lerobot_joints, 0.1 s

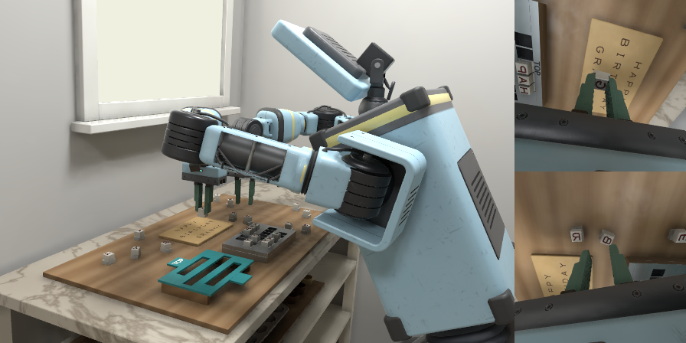R joints 126 26 -96 97 97 -87 -40, 509 -93 86, -1 0 -100, -94 -35 1, 27. L joints 131 20 -101 88 101 -83 -19, 540 71 96, 1 0 -100, 100 9 1, 17. Torso joints 379. Base. Camera -176 1075 471, 47 -85 -21, -87 -49 5
{"right_j1.pos": 126.5, "right_j2.pos": 26.0, "right_j3.pos": -95.6, "right_j4.pos": 96.8, "right_j5.pos": 96.8, "right_j6.pos": -87.2, "right_j7.pos": -39.9, "right_grip.pos": 25, "left_j1.pos": 131.1, "left_j2.pos": 20.1, "left_j3.pos": -101.2, "left_j4.pos": 87.5, "left_j5.pos": 101.4, "left_j6.pos": -83.4, "left_j7.pos": -19.0, "left_grip.pos": 15, "t1.pos": 379.2, "forward.pos": 0.0, "left.pos": 0.0, "turn_left.pos": 0.0}

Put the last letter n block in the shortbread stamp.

{"right_j1.pos": 125.7, "right_j2.pos": 28.4, "right_j3.pos": -95.6, "right_j4.pos": 90.6, "right_j5.pos": 95.8, "right_j6.pos": -88.1, "right_j7.pos": -54.4, "right_grip.pos": 25, "left_j1.pos": 132.0, "left_j2.pos": 19.6, "left_j3.pos": -100.3, "left_j4.pos": 98.3, "left_j5.pos": 101.5, "left_j6.pos": -82.3, "left_j7.pos": -7.9, "left_grip.pos": 11, "t1.pos": 379.8, "forward.pos": 0.0, "left.pos": 0.0, "turn_left.pos": 0.0}
